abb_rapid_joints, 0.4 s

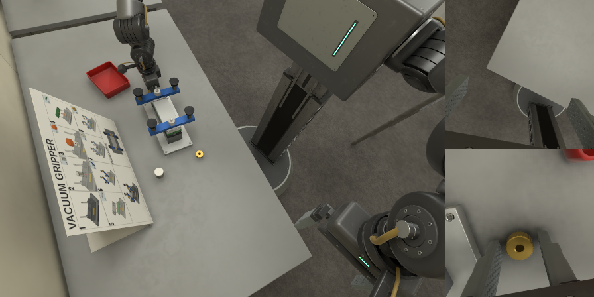R joints 80 54 -122 105 -52 -15 -27, 413 -400 18, 0 0 -100, -27 -96 0, 40. L joints 138 33 -133 94 -75 37 141, 533 342 434, 0 0 -100, 0 -100 0, 110. Torso joints 839. Base. Camera 714 206 840, -38 -25 -89, -73 67 12
T_ROB_R: MoveAbsJ [80.4,54.1,-122.3,104.6,-52.1,-14.9,-27.2], vmax, fine, tool0;
T_ROB_R: g_MoveTo 40.5;
T_ROB_L: MoveAbsJ [137.5,33.3,-132.7,94.1,-75.1,37.1,140.9], vmax, fine, tool0;
T_ROB_L: g_MoveTo 110.0;
Set_torso [839.3];
Set_base [0.0,0.0,0.0];

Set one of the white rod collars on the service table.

T_ROB_R: MoveAbsJ [90.5,56.9,-119.0,114.5,-63.6,-11.3,-19.4], vmax, fine, tool0;
T_ROB_L: MoveAbsJ [137.5,33.3,-132.7,94.1,-75.1,37.1,140.8], vmax, fine, tool0;
